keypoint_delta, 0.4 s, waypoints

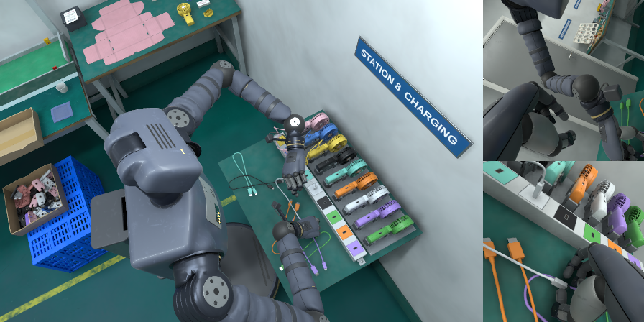R 88 1228 315, -1 100 4, 93 0 37, 8, tips 18 30 107, 18 64 108, 7 43 74, -10 40 66, -22 40 59. L 56 994 384, 27 74 -61, 41 49 77, 8, tips 15 -31 124, 15 -63 126, 7 -44 74, -10 -41 66, -22 -39 59. Base. Camera 1224, -12 88 45, 99 14 0

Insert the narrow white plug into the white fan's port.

R500494500496500499504500502t500500500i500500500m500501499r500500500l500499500 L500500500502502503498498497t500501500i500500500m500500500r500500500l501500499
